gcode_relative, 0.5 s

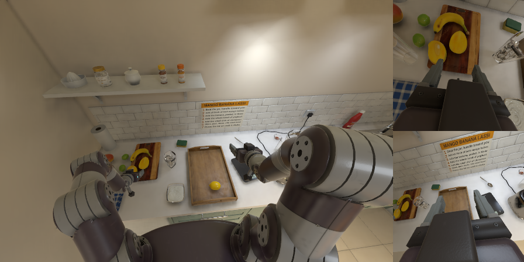R 420 -260 1374, 88 0 -47, 0 -100 -1, 71. L 515 350 1065, 73 0 -68, 1 -100 0, 72. Base. Head -6 43. Camera 23 -7 1871, 73 -7 -68, -10 -99 0

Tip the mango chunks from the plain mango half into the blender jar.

T1 G91 G1 X0.7 Y-0.3 Z-0.3
T2 G91 G1 X102.8 Y2.4 Z-29.3 A-0.2 B1.0 C-0.7 S72.0
